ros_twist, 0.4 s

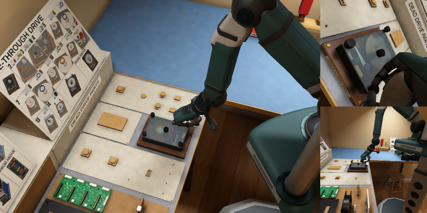R 372 268 43, 14 -27 -95, 42 89 -19, 3, tips 17 33 106, 18 58 107, 6 45 63. Base. Camera -339 606 1145, 59 -19 -79, -31 -95 0

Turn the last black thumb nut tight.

twist: {linear: {x: -0.002, y: 0.001, z: -0.002}, angular: {x: 0.12, y: 0.18, z: -0.46}}
gripper: {position: 0.000}
thumb: {thumb_x: 0.002, thumb_y: 0.016, thumb_z: -0.009}
index: {index_x: 0.003, index_y: -0.013, index_z: -0.008}
middle: {middle_x: 0.000, middle_y: 0.000, middle_z: 0.000}
cmd_vel: {linear: {x: 0.000, y: 0.000}, angular: {z: 0.000}}
